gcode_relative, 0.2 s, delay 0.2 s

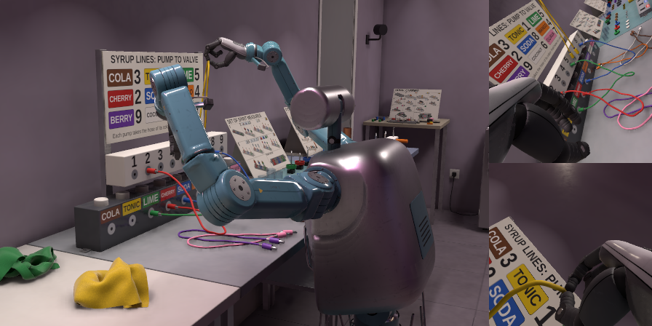R 633 -139 515, 76 33 -56, 40 44 80, 0, tips 18 38 107, 20 52 108, 6 45 63. L 419 369 302, 9 -17 -98, -58 79 -19, 24, tips 15 -27 124, 24 -66 125, 6 -66 125. Base. Camera -338 1508 520, 44 -88 -18, -89 -45 0

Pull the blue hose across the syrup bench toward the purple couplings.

T1 G91 G1 X13.8 Y25.0 Z7.1 A4.0 B-1.9 C-0.4 S0.5
T2 G91 G1 X0.0 Y0.0 Z0.0 A0.0 B0.0 C0.0 S24.5
